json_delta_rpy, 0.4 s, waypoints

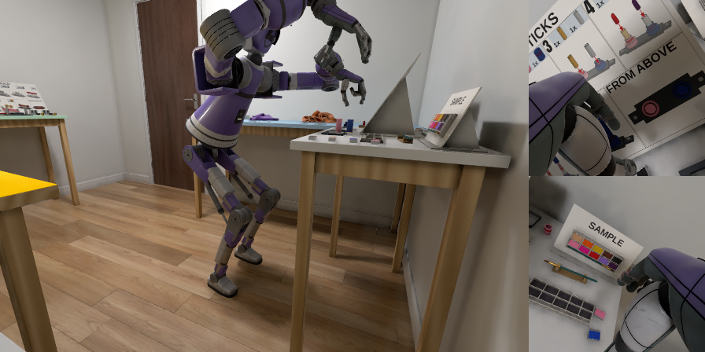R 562 -204 1070, 0 0 -100, 100 0 0, 96, tips 15 -12 123, 21 106 124, 4 106 125, -13 107 122. L 524 138 971, 14 10 -99, -96 -22 -16, 24, tips 15 -19 125, 15 -74 126, 7 -43 74, -10 -40 66. Base. Camera 777 -955 929, -51 82 -26, 85 53 2

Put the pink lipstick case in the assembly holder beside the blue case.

{"right": {"position": {"x": 0.5, "y": -0.3, "z": -0.4}}, "left": {"position": {"x": 0.5, "y": -0.2, "z": -0.3}, "thumb": {"thumb_x": 0.1, "thumb_y": 0.0, "thumb_z": 0.0}, "index": {"index_x": 0.0, "index_y": 0.8, "index_z": 0.0}, "middle": {"middle_x": 0.0, "middle_y": 0.0, "middle_z": 0.1}, "ring": {"ring_x": 0.0, "ring_y": 0.0, "ring_z": 0.1}}, "base": {"forward": 11.1, "left": -67.0, "turn_left": 2.7}}
